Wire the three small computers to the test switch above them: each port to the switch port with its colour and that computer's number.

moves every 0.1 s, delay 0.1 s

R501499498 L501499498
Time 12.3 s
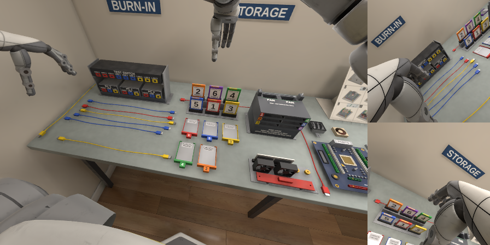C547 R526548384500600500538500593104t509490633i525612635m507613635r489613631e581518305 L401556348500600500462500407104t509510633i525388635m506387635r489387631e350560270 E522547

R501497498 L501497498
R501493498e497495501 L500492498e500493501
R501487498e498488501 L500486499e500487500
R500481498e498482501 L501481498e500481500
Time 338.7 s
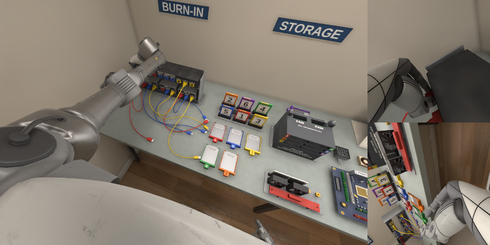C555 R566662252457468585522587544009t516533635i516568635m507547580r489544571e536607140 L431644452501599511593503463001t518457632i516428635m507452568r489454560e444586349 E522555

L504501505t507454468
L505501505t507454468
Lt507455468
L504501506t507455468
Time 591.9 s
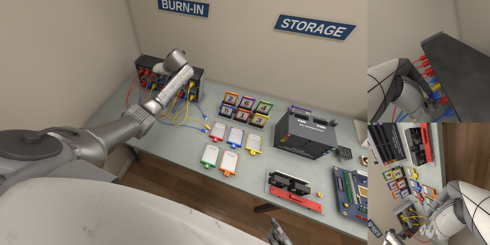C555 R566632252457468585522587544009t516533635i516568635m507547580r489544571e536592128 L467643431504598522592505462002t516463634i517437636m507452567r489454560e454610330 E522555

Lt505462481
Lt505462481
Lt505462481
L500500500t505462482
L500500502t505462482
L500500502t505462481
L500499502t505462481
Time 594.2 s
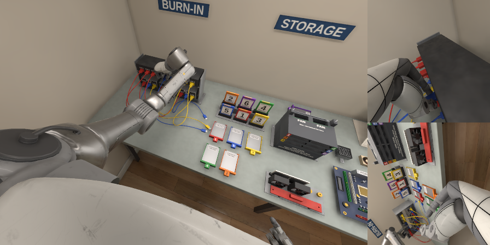C555 R566632252457468585522587544009t516533635i516568635m507547580r489544571e537592129 L469643435503598521593505462002t516463634i517437635m507452567r489454560e458606334 E522555

L502497501t505462481
Lt505462481
L502497502t505462481
L503497503t505462481
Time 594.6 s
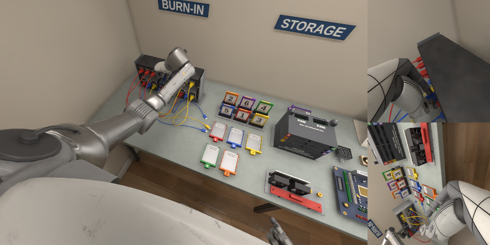C555 R566632252457468585522587544009t516533635i516568635m507547580r489544571e537592128 L469643435503598521593505462002t516463634i517437636m507452567r489454560e458606334 E522555

L503497504t505462481
L503497504t505462481
L503497505t505462481
Lt505462481
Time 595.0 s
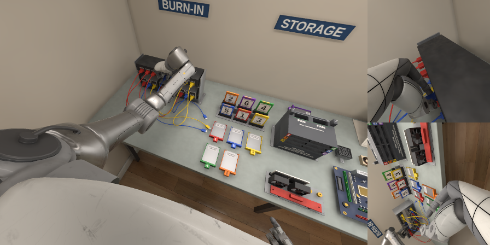C555 R566632252457468585522587544009t516533635i516568635m507547580r489544571e537592129 L469643435503598521593505462002t516463634i517437636m507452567r489454560e458606334 E522555

L504498506t505462481
L504498506t505462481
Lt505462481
Lt505462481
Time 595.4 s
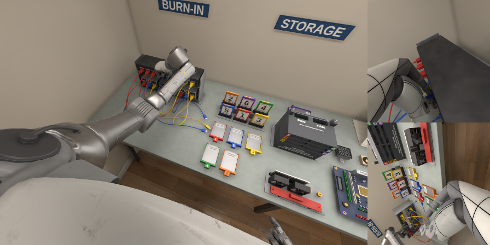C555 R566632252457468585522587544009t516533635i516568635m507547580r489544571e537592129 L469643436503598521593505462002t516463634i517437635m507452567r489454560e459605335 E522555

Lt505462481
L502498502t504470488i506530486
L501498500t501490497i502511497
L500498498t500501500i500499500
hold
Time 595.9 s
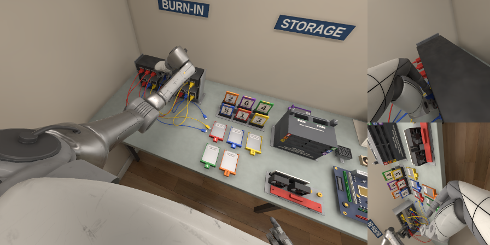C555 R566632252457468585522587544009t516533635i516568635m507547580r489544571e537592128 L469643436503598521593505462003t516463634i517436636m507452567r489454560e458606334 E522555

L500498498t500501500
L499497497i500500499
L499495496t500503499i500499499
L499492495t499505499i499496499m500501503r500501503
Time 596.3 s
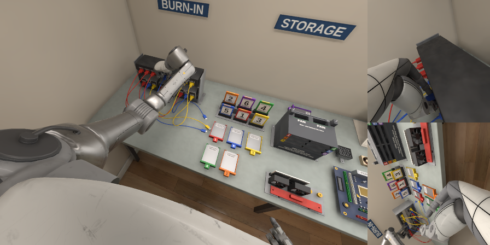C555 R566632252457468585522587544009t516533635i516568635m507547580r489544571e536592128 L469642435503598522592505462006t516465634i517433636m507452567r489454560e457606333 E522555

L498489495t499504500m500501504r500502506
L497487494t500501501i500498500m499501508r500503507
L498485490t500501501i500499501m499500506r500502507
L505486481499503500500
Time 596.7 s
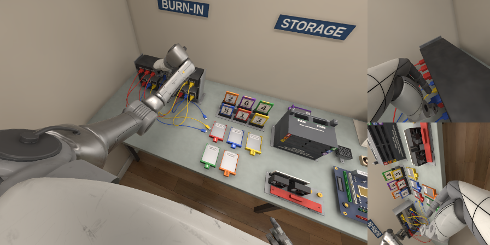C555 R566632252457468585522587544009t516533635i516568635m507547580r489544571e536592128 L468638433504598522592505462012t515469634i516430635m507453572r489456566e456607333 E522555

L513488472498508500500m500500502r500500503e492516486
L520492466498513501500m500500502e491519482
L523496464498517501500m500500502e492520480
L526500465497519501500m500500502r500500501e494518479
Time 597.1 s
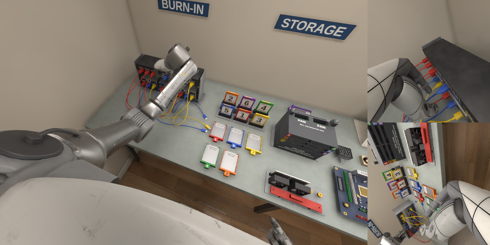C555 R566632252457468585522587544009t516533635i516568635m507547580r489544571e536592128 L473633422505598520587505452012t515470634i516429636m507453576r489457571e453614327 E522555

L527504466497519501500m500500502e495516480
L528506467497519501500m500500502e496515481
L529507467497519501500m500500502e497514482
L529507467497519501500e497513483
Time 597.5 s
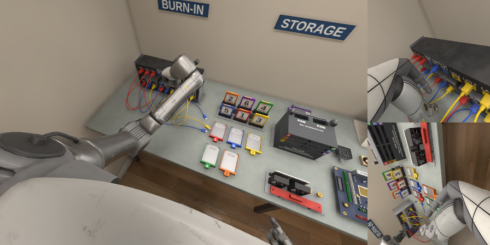C555 R566632252457468585522587544009t516533635i516568635m507547580r489544571e536592128 L485635407508599514570504429012t515470634i516429636m507453579r489457571e450622318 E522555

L529507467497519501500e496511484
L528507467498520501500
L528507467498520502500
L528507467498519502500
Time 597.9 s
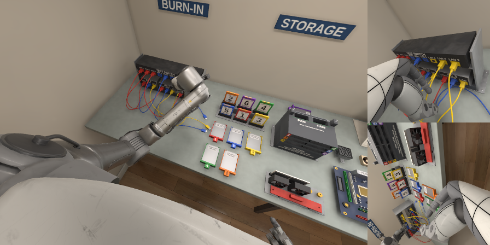C555 R566632252457468585522587544009t516533635i516568635m507547580r489544571e536592128 L498638393509599509546503411012t515470634i516429636m507453580r489457571e448627310 E522555

L529507468498519501500
L528508468498519501500
L527511468498518502500e496505491
L524519471499519502500
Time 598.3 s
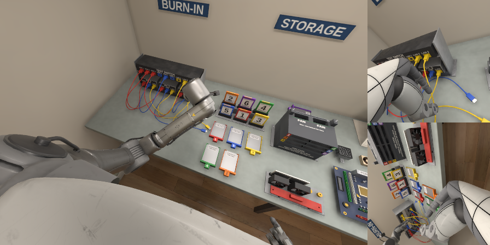C555 R566632252457468585522587544009t516533635i516568635m507547580r489544571e536592128 L511641379508600504519502402012t515470634i516429636m507453580r489457571e448630304 E522555

L519528477499519502500
L513535485499519502500
L506540491499519502500
L501541496499518501500
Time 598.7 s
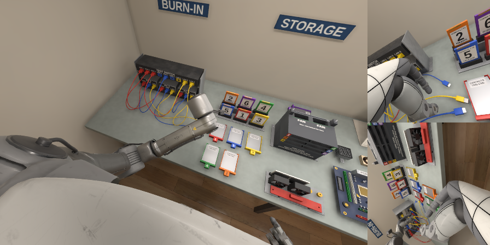C555 R566632252457468585522587544009t516533635i516568635m507547580r489544571e536592128 L520653368504600501490501401012t515470634i516429636m507453580r489457571e444632301 E522555

L499539500500516501500e479498501
L499533501500511500500e485498501
L499525501500505500500e492500498
L498514500
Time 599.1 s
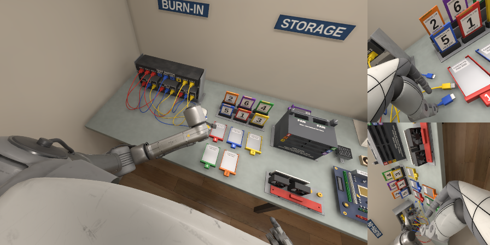C555 R566632252457469585522587544009t516533635i516568635m507547580r489544571e536592128 L521670367501600499467500406012t515470634i516429636m507453580r489457571e436632300 E522555

hold
L499499500500500499500
L499499500
hold
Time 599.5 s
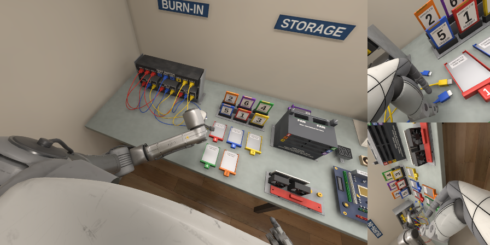C555 R566632252457468585522587544009t516533635i516568635m507547580r489544571e536592128 L520673368501600499466500406012t515470634i516429636m507453580r489457571e435632300 E522555

hold
hold
L506504498
L511509496500499500500
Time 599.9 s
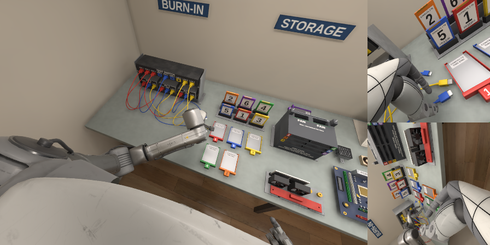C555 R566632252457468585522587544009t516533635i516568635m507547580r489544571e536592128 L521674368502600499466500406012t515470634i516429636m507453580r489457571e435632299 E522555

L509511497
L504510498
L500508499
L499504500
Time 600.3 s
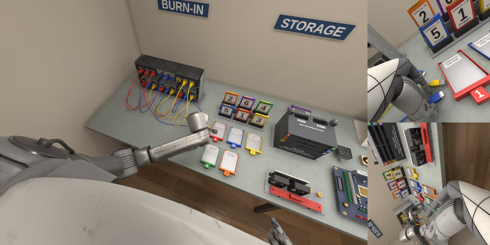C555 R566632252457468585522587544009t516533635i516568635m507547580r489544571e536592128 L524679367501600499467500406012t515470634i516429636m507453580r489457571e439633298 E522555

hold
L499501499
Li500500499
hold
Lt500498500i500503500
Lt501495500i500503500
Lt501495500i500504500
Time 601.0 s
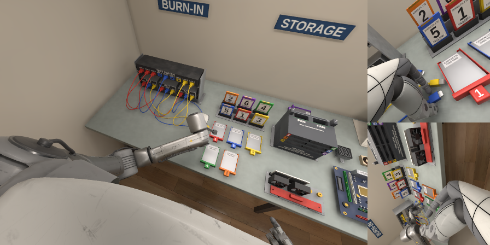C555 R566632252457468585522587544009t516533635i516568635m507547580r489544571e536592129 L524679367502600499467500406011t515469634i517430635m507453580r489457571e439633298 E522555

Lt501495500i501505500
Lt501495500
Lt501495500i501505500
Lt501493498i501508498
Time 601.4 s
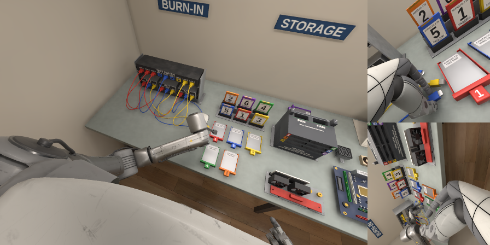C555 R566632252457468585522587544009t516533635i516568635m507547580r489544571e536592129 L524679367502600499467500406005t516464635i517433636m507453580r489457571e439633298 E522555

Lt502479492i503522491m500500497r500499497
Lt504466484i506534483r500500497
Lt505463481i508536480m500500496r500500497
Lt505462481i508537480m500500497r500500497
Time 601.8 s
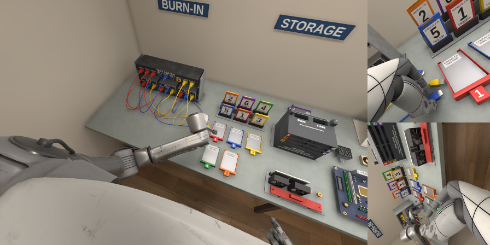C555 R566632252457468585522587544009t516533635i516568635m507547580r489544571e536592128 L524679367502600499467500406002t516462634i517436635m507453578r489456569e439633298 E522555

Lt505463481m500500497r500500497
Lt504463482m500500497r500500497
Lt504463482m500500497r500499497
Lt504463482m500500497r500499497
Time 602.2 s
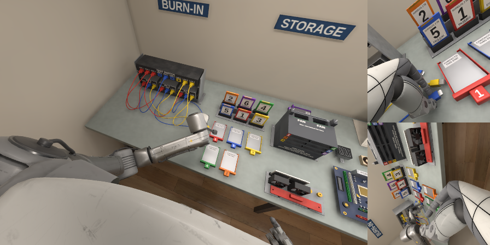C555 R566632252457468585522587544009t516533635i516568635m507547580r489544571e536592128 L524679367502600499467500406001t517462634i517435635m507453574r489456566e439633298 E522555

L498500499t504463481m500500497r500499497
L495496497500499500500t504463481m500500497r500499497
L492490495501498500500t504463481m500500497
L489487493501496499500t504463482m500499498r500499499
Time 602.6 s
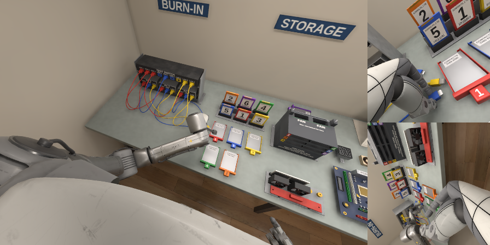C555 R566632252457468585522587544009t516533635i516568635m507547580r489544571e536592128 L523679366502600499467500405001t517462634i517436635m507453570r489455562e438633297 E522555

L486487492501495499500t504464482m500499498r500499499
L486488492501495499500t504464482m500499499
L489491493500496499500t504463482
L494495497t504463482
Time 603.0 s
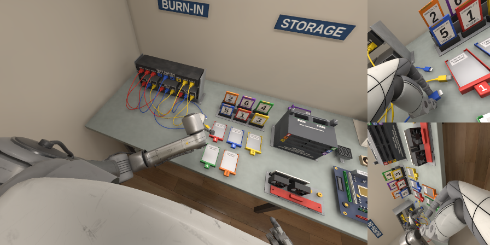C555 R566632252457468585522587544009t516533635i516568635m507547580r489544571e536592128 L518673363503600501474502404002t517462634i517436635m507452568r489454560e435635293 E522555

L497499499t504463482
Lt504463482
Lt504463482
L499499499t504463482
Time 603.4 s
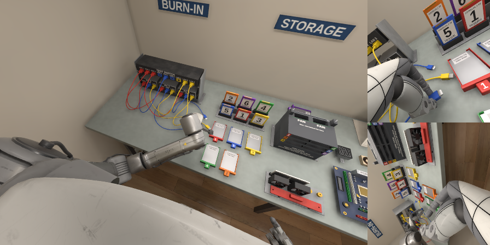C555 R566632252457468585522587544009t516533635i516568635m507547580r489544571e536592128 L517672363504600501475502403002t517462634i517436635m507451568r489454560e434635292 E522555

L492495498500497500500t504463482
L483492496500494499500t504464482
L474489494500491498500t504464482e484502488
L467486492500488498500t504463482
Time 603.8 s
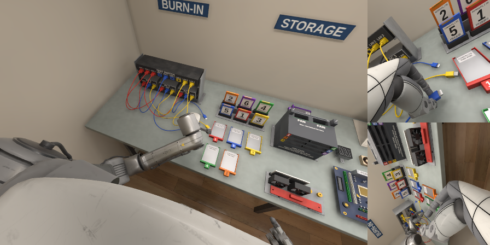C555 R566632252457468585522587544009t516533635i516568635m507547580r489544571e536592128 L512670361505600501481502402002t517462634i517436635m507451568r489454560e432635290 E522555

L463483493500485497500t504463482
L460481495500483497500t504464482
L460480498500483497500t504464482
L461480502500483498500t504464482e491501489
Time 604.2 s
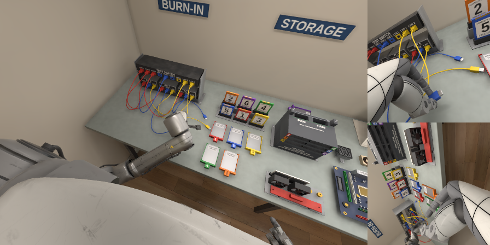C555 R566632252457468585522587544009t516533635i516568635m507547580r489544571e536592129 L496662359509600503505503400002t517462634i517436635m507451568r489454560e425637282 E522555

L462481506500482498500t504464482e494500494
L464481510501482498500t504464482e498500497
L466481513501482498500t504464482e501500500
L467480514501482498500t504464482e503500504
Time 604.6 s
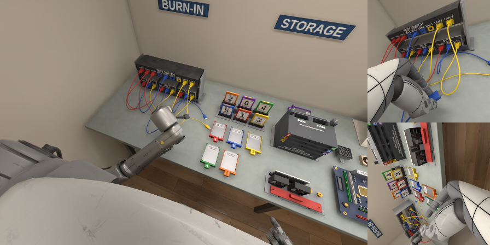C555 R566632252457468585522587544009t516533635i516568635m507547580r489544571e537592128 L479654363513599507531503405002t517462634i517436635m507451568r489454560e422637278 E522555

L467481516501482498500t504464482e504499507
L468482518501482498500t503464482e505499510
L470483521501482498500t503464482e507498515
L473484526501482500500t503464482e509497521
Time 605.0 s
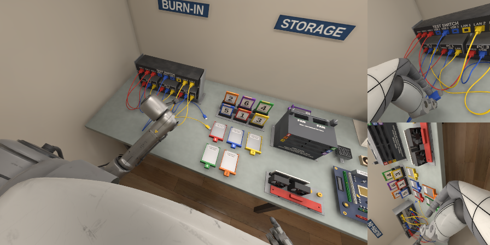C555 R566632252457468585522587544009t516533635i516568635m507547580r489544571e536592129 L465646370514598512555502417002t517462634i517436635m507451568r489454560e423637281 E522555

L476487532500482501500t503464482e512494530
L478489537499482502500t503464482
L481491540498482503500t503464482
L485493542498483503500t503464482
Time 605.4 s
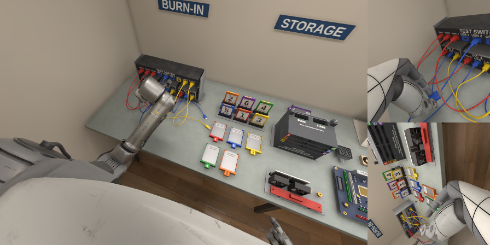C555 R566632252457468585522587544009t516533635i516568635m507547580r489544571e536592128 L454641385510598514576502435002t517462634i517436635m507451568r489454560e428634293 E522555

L489496543498484502500t503464482
L492498543497485502500t503464482
L497499540496489503500t503464482e517477540
L501500536496493504500t503464482e514476536
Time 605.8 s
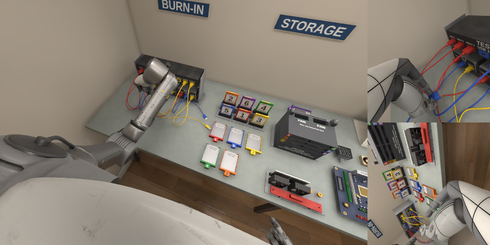C555 R566632252457469585522587544009t516533635i516568635m507547580r489544571e536592128 L450640403504599511589501454002t517462634i517436635m507451568r489454560e437627310 E522555

L503502531496495503500t503464482
L505502526496497502500t503464482
L505502520497498502500t503464482
L504501515t503464482
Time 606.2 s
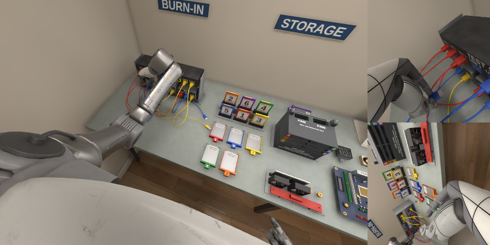C555 R566632252457469585522587544009t516533635i516568635m507547580r489544571e536592128 L451641416499600503592502460002t517462634i517436635m507451568r489454560e443617324 E522555

L502500508500500500500t503464482
Lt503464482
Lt503464482
Lt503464482
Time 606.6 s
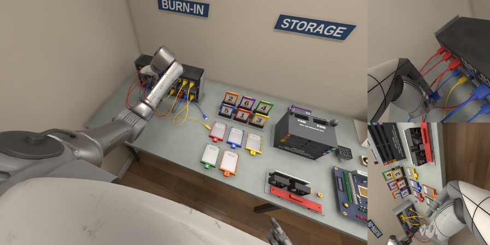C555 R566632252457468585522587544009t516533635i516568635m507547580r489544571e536592128 L452642419499600502592502460002t517462634i517436635m507451568r489454560e446613328 E522555

L501499501t503464482
L506499513501500500500t503464482
L510499524502500501500t503464482i508538479
L512500528502500501500t503464482
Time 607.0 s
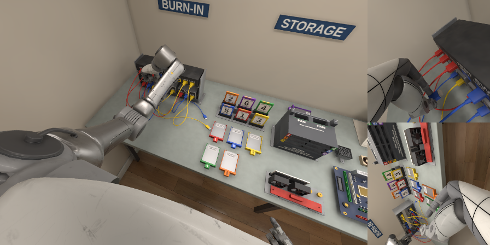C555 R566632252457468585522587544009t516533635i516568635m507547580r489544571e536592128 L453642423498600503592503460002t517462634i517436635m507451568r489454560e447612329 E522555

L511499527502501501500t503464482
L509498521t503464482
L506498515t503464482
L503498507t502464482
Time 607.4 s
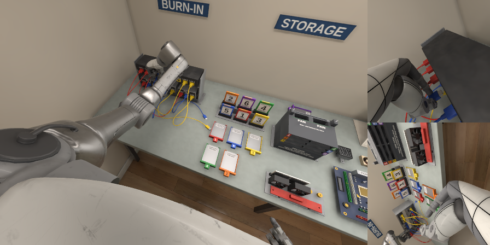C555 R566632252457468585522587544009t516533635i516568635m507547580r489544571e536592128 L457642434497600505591505460002t517462634i517436635m507451568r489454560e454602337 E522555

Lt502464482
Lt502464482
Lt502464482
Lt502464482
L500499500t502464482
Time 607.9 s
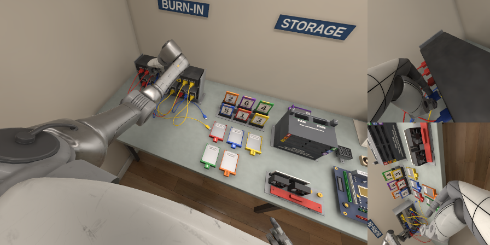C555 R566632252457468585522587544009t516533635i516568635m507547580r489544571e536592128 L458642435497600505591505460002t517462634i517436635m507451568r489454560e456600338 E522555

L500499501t502464482
L500499501t502464482
L500499501t502464482
L501499502t502464482
